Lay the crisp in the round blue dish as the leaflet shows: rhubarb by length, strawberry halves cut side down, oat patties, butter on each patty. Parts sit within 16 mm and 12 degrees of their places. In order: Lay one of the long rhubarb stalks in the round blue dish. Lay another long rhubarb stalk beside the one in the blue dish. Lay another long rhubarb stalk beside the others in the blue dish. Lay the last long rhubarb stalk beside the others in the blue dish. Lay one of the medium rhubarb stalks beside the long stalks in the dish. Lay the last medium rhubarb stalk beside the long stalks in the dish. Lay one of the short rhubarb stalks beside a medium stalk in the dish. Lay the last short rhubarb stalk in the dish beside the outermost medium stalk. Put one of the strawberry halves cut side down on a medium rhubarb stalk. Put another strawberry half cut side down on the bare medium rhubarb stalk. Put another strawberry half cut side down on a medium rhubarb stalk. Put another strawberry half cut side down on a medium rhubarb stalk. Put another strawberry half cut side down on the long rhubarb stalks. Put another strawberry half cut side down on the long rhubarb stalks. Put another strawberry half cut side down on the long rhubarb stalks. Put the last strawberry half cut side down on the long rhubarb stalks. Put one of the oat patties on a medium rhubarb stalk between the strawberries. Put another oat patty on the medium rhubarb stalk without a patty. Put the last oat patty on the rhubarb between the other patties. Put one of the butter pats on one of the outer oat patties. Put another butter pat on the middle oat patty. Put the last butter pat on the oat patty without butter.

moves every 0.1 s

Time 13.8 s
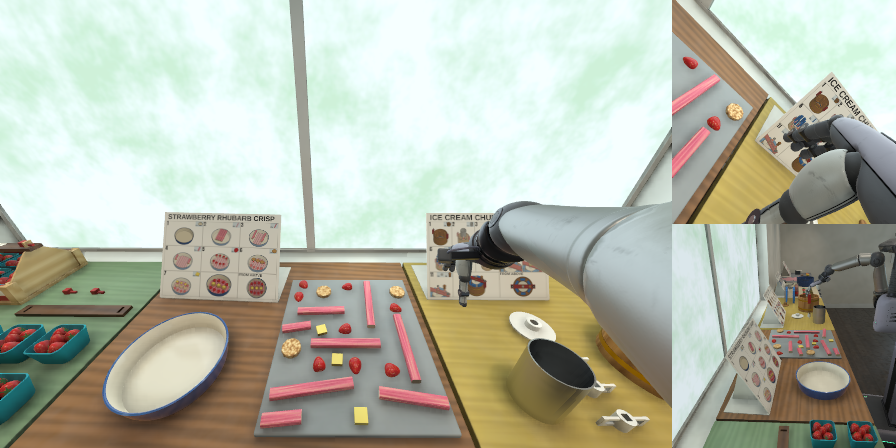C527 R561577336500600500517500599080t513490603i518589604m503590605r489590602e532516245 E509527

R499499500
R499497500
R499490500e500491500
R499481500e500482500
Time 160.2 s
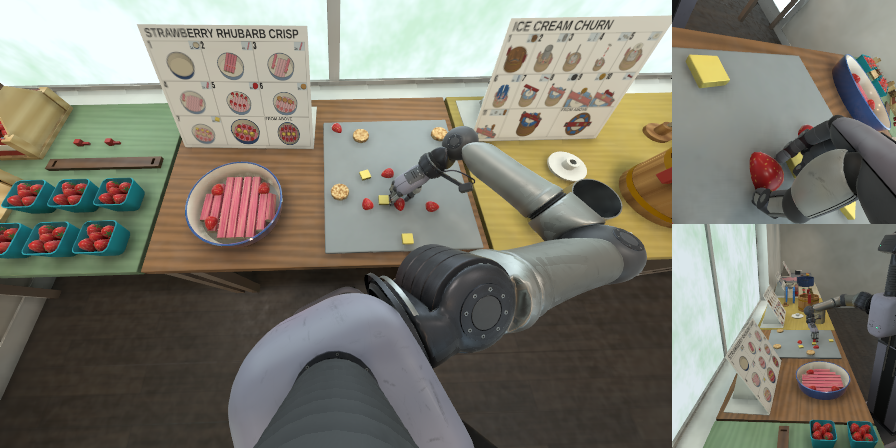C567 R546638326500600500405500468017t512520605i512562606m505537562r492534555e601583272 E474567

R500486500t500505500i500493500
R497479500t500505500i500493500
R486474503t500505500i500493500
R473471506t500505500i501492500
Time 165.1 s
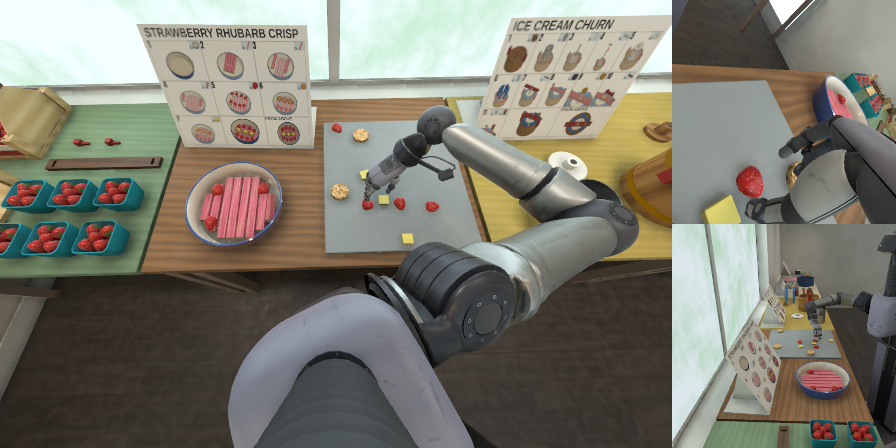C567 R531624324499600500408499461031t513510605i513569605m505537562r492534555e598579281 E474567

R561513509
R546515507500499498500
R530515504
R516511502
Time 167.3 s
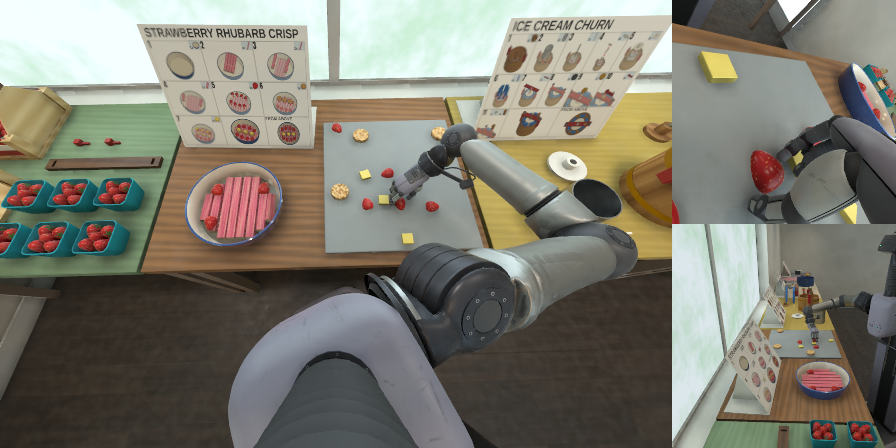C567 R547638326500600500408500461024t513513605i513564605m505537563r492534556e600584273 E474567

Rt500505500i500496500
Rt500505500i500496500
Rt500505500i500496500
Rt500506500i500496500
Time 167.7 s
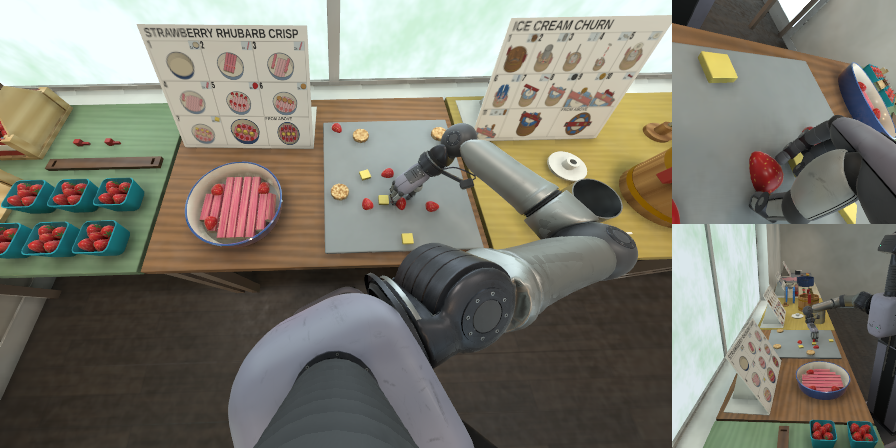C567 R547638326500600500408500461021t513515605i513560605m505537563r492534556e600584273 E474567

Ri500496500
Rt500506499i500496500
Rt500507499i500496500
Rt500503500i500499500
Rt501506499i501495499m500500499r500500499
R500501500t501508498i501493498m500500497r500500497
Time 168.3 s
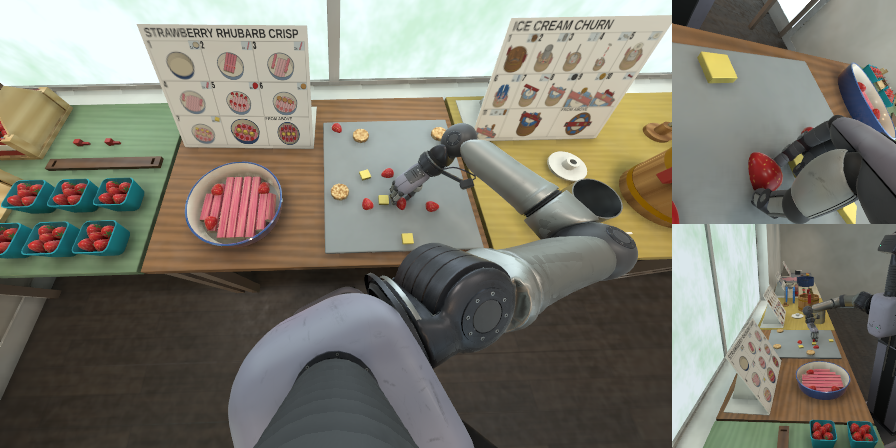C567 R547638326500600500408500461016t513519605i513557605m506537562r492534555e600584273 E474567

R500498500t501509498i501492498
R499493500m500500497r500500497
R499486500m500500497
R497479498
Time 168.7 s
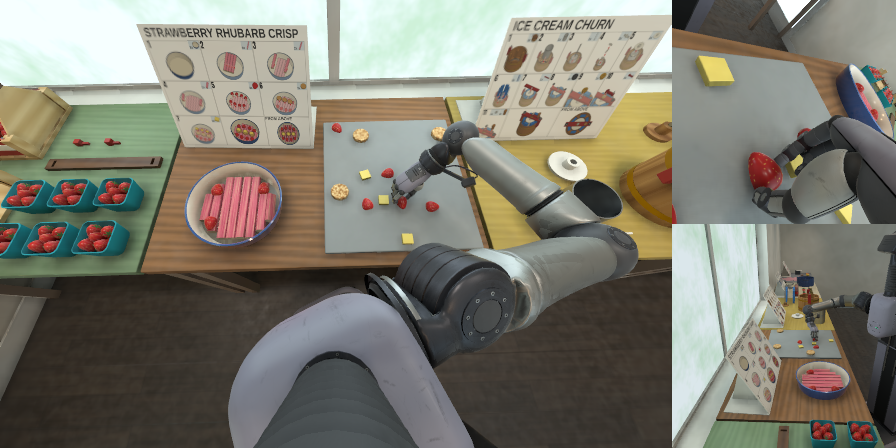C567 R547635326500600500408500461014t513520604i513557605m506537558r492534552e600584273 E474567

R488473494m500500498r500501498e500503497
R475471488500501500500
R460474481500502500500
R447480476500502500500
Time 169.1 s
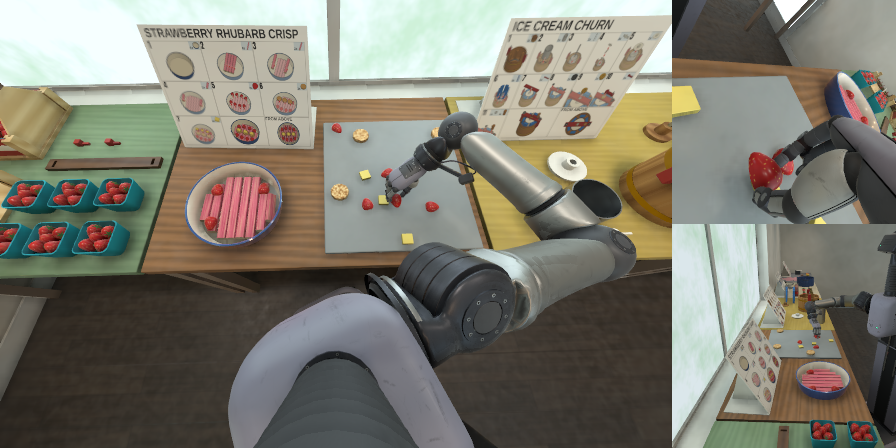C567 R538627322500600500407500462014t513520604i513557605m506537557r492535550e600585273 E474567

R439487474500502500500
R435491475500503500500
R433495477
R432497479500503501500
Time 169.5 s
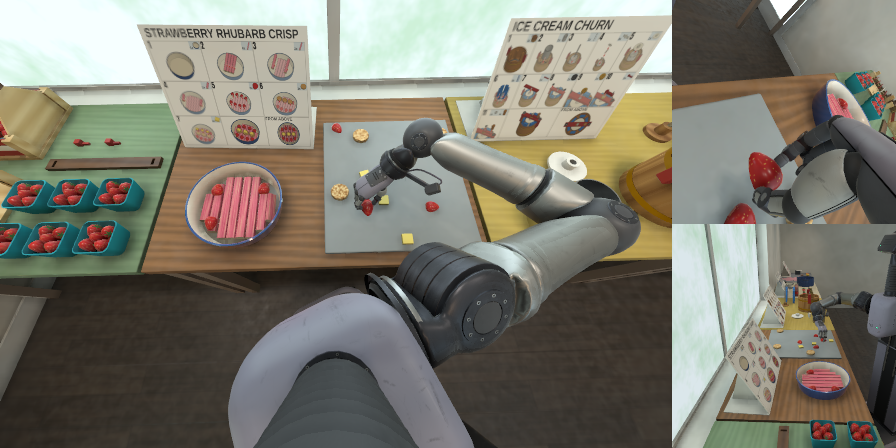C567 R518624315501600501406501465014t513520604i513557605m506537557r492535550e598579281 E474567

R431499482499503501500
R430500484499503501500
R429500487500503501500
R429500490500503501500
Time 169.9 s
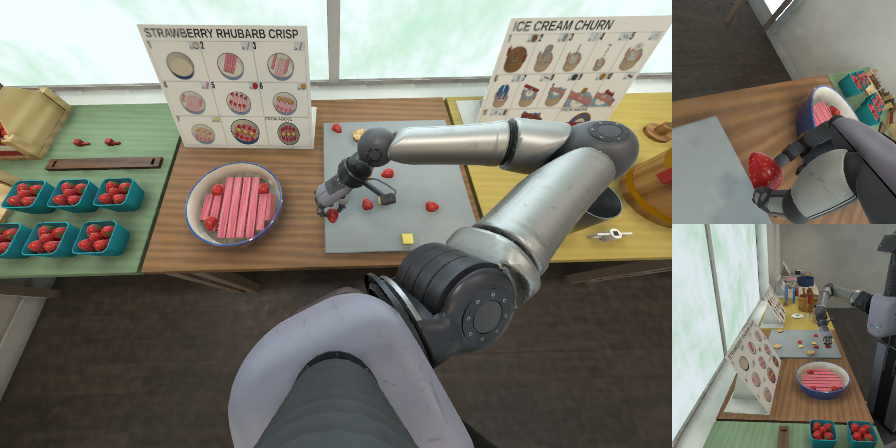C567 R495624310501600500405501468014t513520604i513557605m506537557r492535550e587562301 E474567

R428500493
R428501496500502501500
R427500499500503501500
R427500501
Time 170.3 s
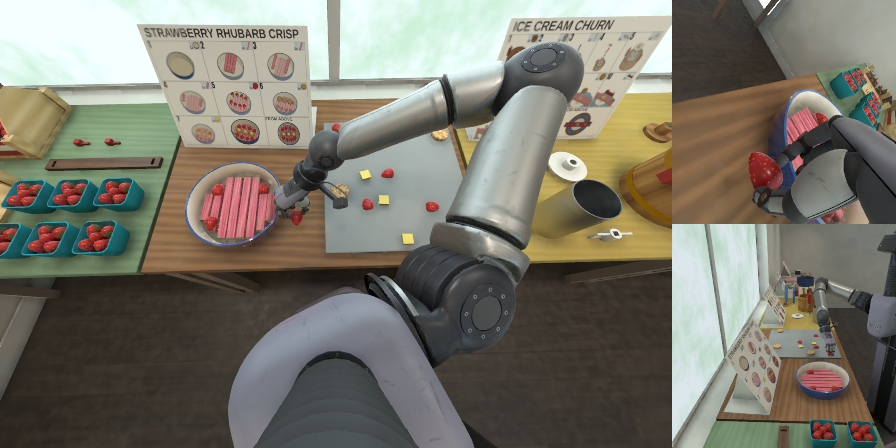C567 R473624309502600500404501471014t513520604i513557605m506537557r492535550e563548317 E474567

R430500503500503502500e429490519
R436500505e438498513
R449499505500502501500e451501508
R463499504e466502505
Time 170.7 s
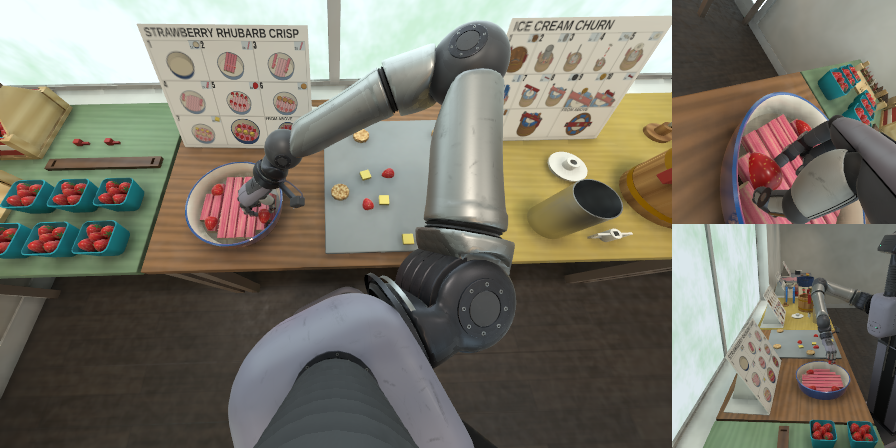C567 R454624311501600499404501473014t513520604i513557605m506537557r492535550e542545322 E474567

R478499503501501501500e480502502
R489500501
hold
hold
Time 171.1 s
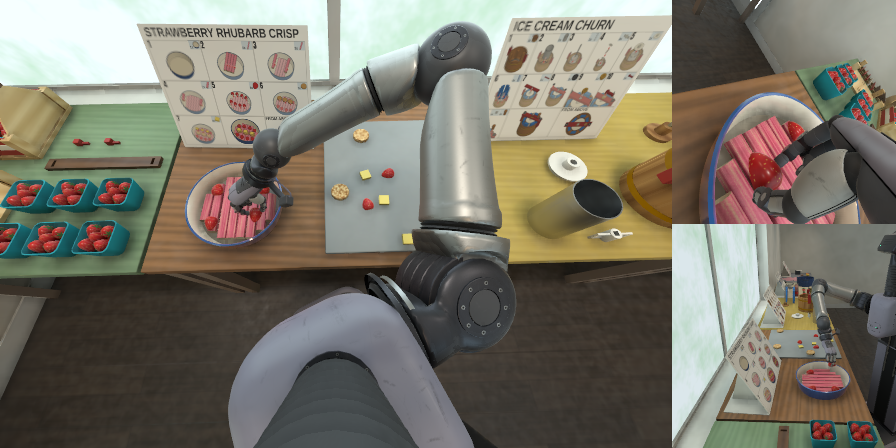C567 R450624312500600500404500474014t513520604i513557605m506537557r492535550e537546323 E474567

hold
hold
R500511499
R501523499
R501529499
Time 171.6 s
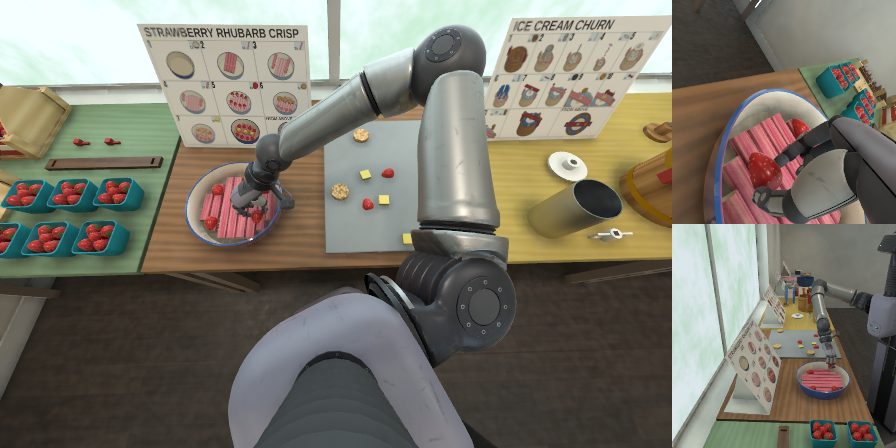C567 R450628312500600500404500474014t513520604i513557605m506537557r492535550e536546323 E474567

R500527499501499501500
R500519499
R500513499
R500507499500500500500
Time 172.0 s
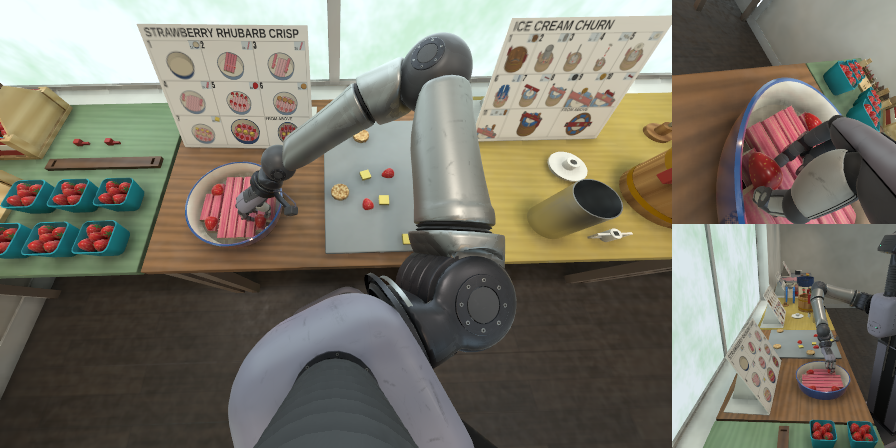C567 R450634312499600501404499473014t513520604i513557605m506537557r492535550e533549324 E474567

Rt500506499i501492498
hold
hold
hold
hold
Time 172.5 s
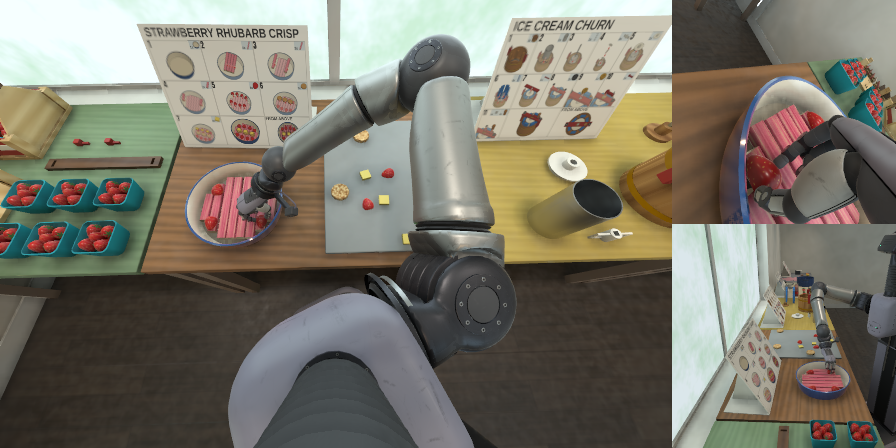C567 R450635312499600501404499473012t512521604i513555604m506537557r492535550e533549324 E474567

R500500499t500503500i500497500
R500498500t500501500i500501500
R500495500t500499500i500502500
R500491499t500497500i500503500
R500484499t500496500i500503500
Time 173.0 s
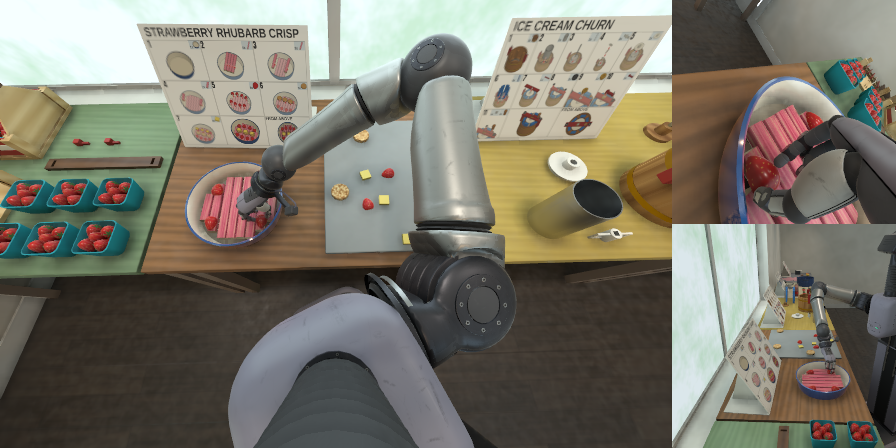C567 R450633312499600500404499473015t512520604i513557605m506537557r492535550e534549324 E474567

R500477499t500496500i500505500m500500502r500500502
R501467502502500500500t500497500i500505500m500500504r500499503
R504457506504499501500m500500504r500499504e521485494
R511452516506499502500t501498500m500500503e532488493
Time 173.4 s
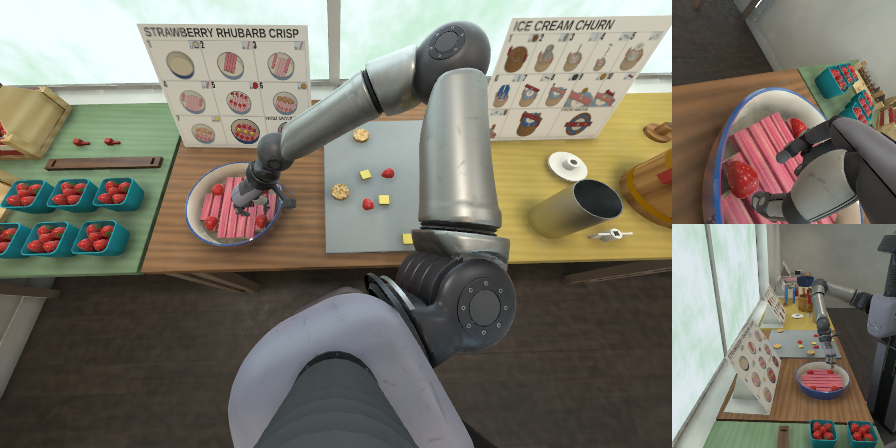C567 R450624312499600502404500473021t512516604i513562605m506537560r492534553e538545322 E474567

R518451527506499502500i500501500m500500502r500500502
R525458539507499502500
R529466547507498502500r500500501
R533477553507498502500
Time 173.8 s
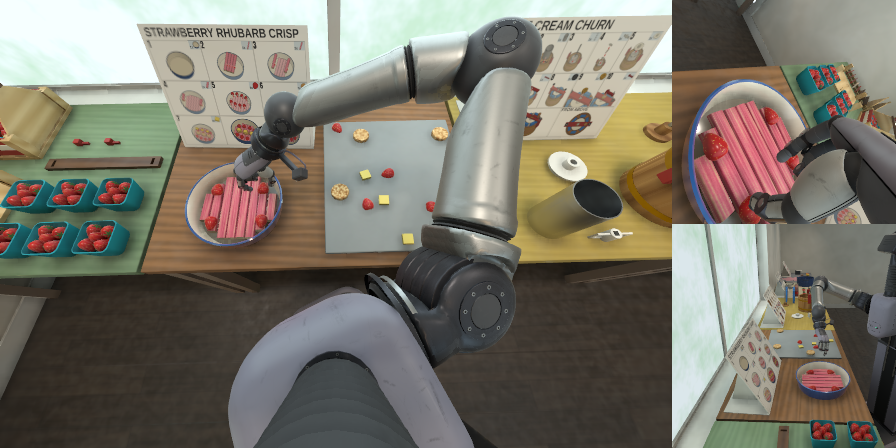C567 R457610324496599510404499471023t513515604i513563605m506537562r492534555e551544320 E474567

R534484556507498503500
R536491557507499503500
R536495558508499502500
R536498558508499502500
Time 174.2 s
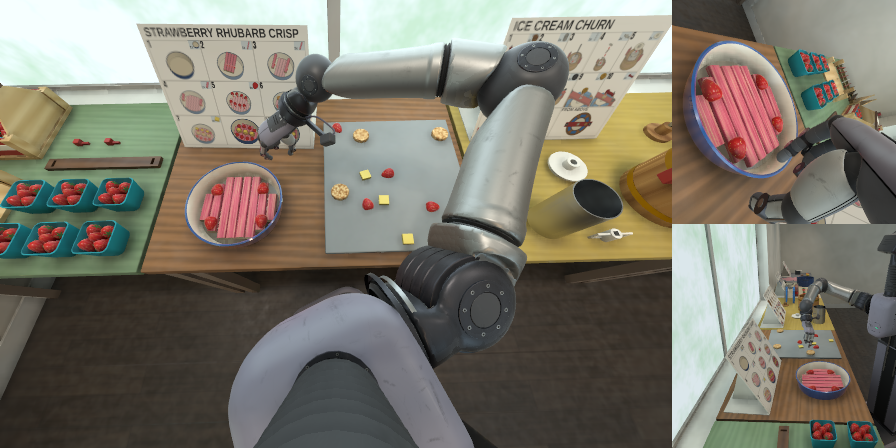C567 R469606343493598518405498470023t513515604i513563605m506537562r492534555e561549318 E474567

R535499558508499502500
R536500558508499502500
R536501558508499502500e508516500
R536503558508499502500e503515502
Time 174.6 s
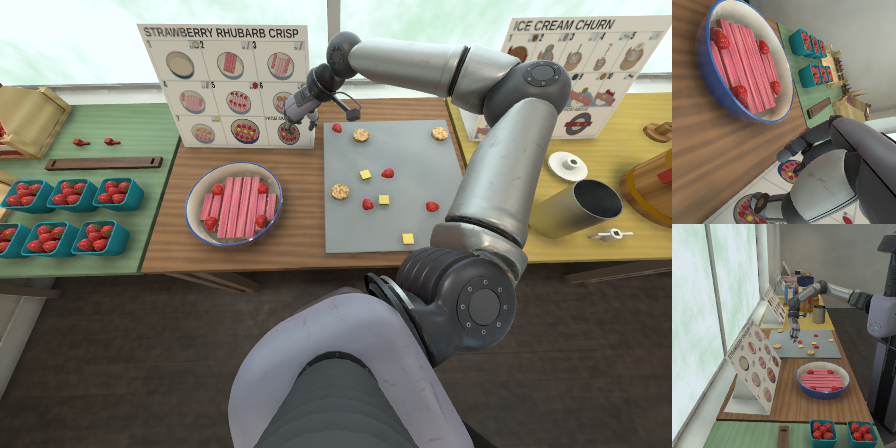C567 R481606362490596526405498468023t513515604i513563605m506537562r492534555e565554317 E474567

R536505557508499502500e499515504
R536510557508499502500e495515505
R535516555508499502500e491518507
R532527551508499502500
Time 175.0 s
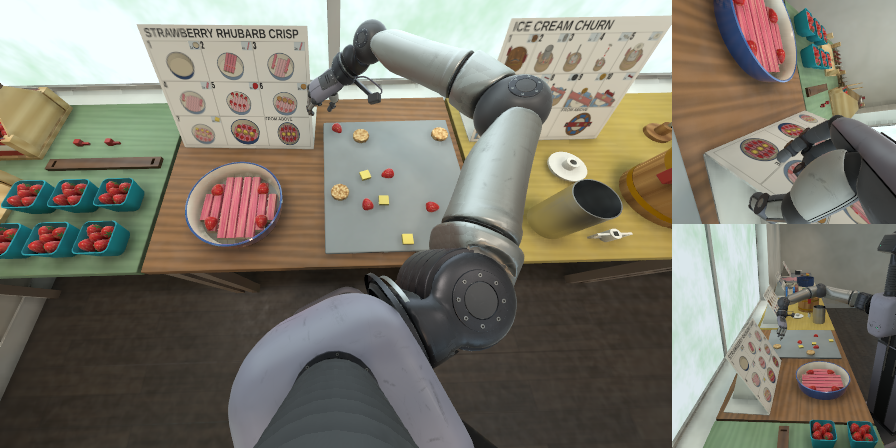C567 R492609381487593533406499467023t513515604i513563605m506537562r492534555e564559319 E474567

R528536546508499502500
R522544536508499501500
R516548525507499501500
R510542514506499501500
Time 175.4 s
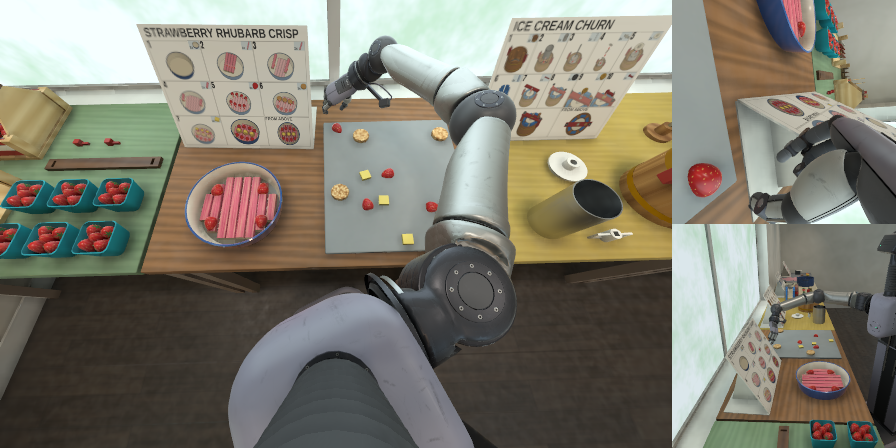C567 R501622395485590540406499465023t513515604i513563605m506537562r492534555e558567322 E474567

R505532506505499501500
R502518502
hold
hold
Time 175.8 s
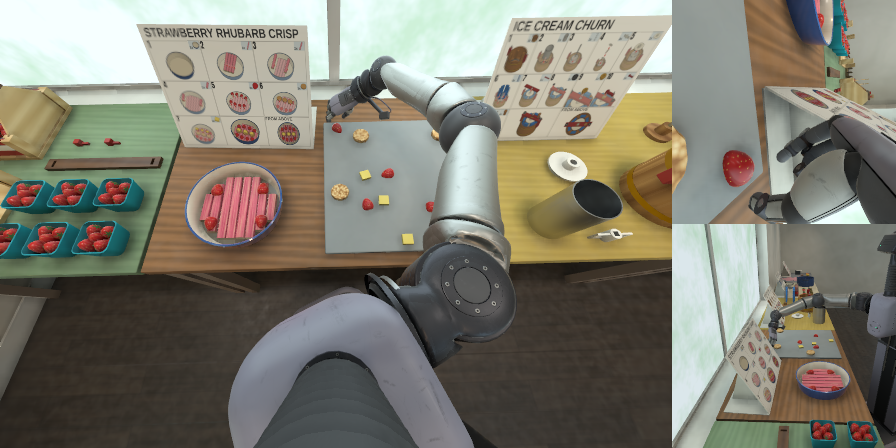C567 R502630397483588544407500464023t513515604i513563605m506537562r492534555e557572322 E474567

hold
hold
R499510498500502500500t500495500i500505500
R499520498500504500500
R499524498
